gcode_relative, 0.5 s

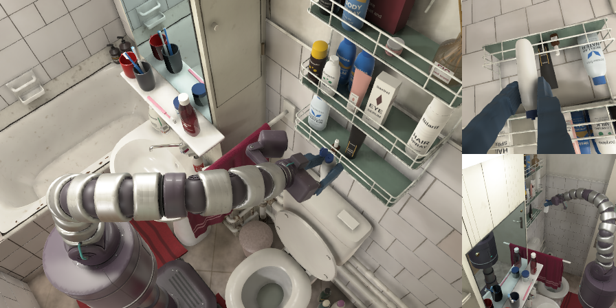R 631 -369 336, 84 -4 -55, 6 100 1, 29. Camera 154 -652 1269, 28 43 -86, 76 -64 -7

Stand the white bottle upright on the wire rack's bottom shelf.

G91 G1 X20.0 Y-67.6 Z-0.7 A-0.3 B-1.8 C-1.2 S0.0
